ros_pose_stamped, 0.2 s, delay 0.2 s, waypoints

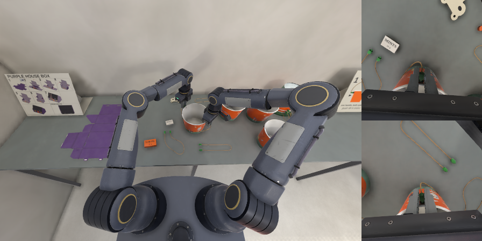R 478 -173 137, -1 -1 -100, -71 70 0, 10. L 627 -21 138, 1 1 -100, 72 -70 0, 10. Base. Head 0 54. Camera 47 -1 777, 58 0 -81, 0 -100 0
right_pose: {position: {x: 0.4777, y: -0.1725, z: 0.1366}, orientation: {x: 0.386, y: -0.922, z: 0.001, w: 0.006}}
right_gripper: {position: 0.0101}
left_pose: {position: {x: 0.6272, y: -0.0208, z: 0.1377}, orientation: {x: -0.922, y: -0.388, z: -0.004, w: 0.002}}
left_gripper: {position: 0.0102}
base: {forward: 0.0000, left: 0.0000, turn_left: 0.000}
head: {pan: -0.002, tilt: 0.950}

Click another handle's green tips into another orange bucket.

right_pose: {position: {x: 0.4797, y: -0.1685, z: 0.1366}, orientation: {x: 0.389, y: -0.921, z: 0.001, w: 0.002}}
right_gripper: {position: 0.0000}
left_pose: {position: {x: 0.6231, y: -0.0248, z: 0.1377}, orientation: {x: -0.924, y: -0.383, z: -0.001, w: 0.001}}
left_gripper: {position: 0.0000}
base: {forward: 0.0000, left: 0.0004, turn_left: 0.000}
head: {pan: -0.001, tilt: 0.950}
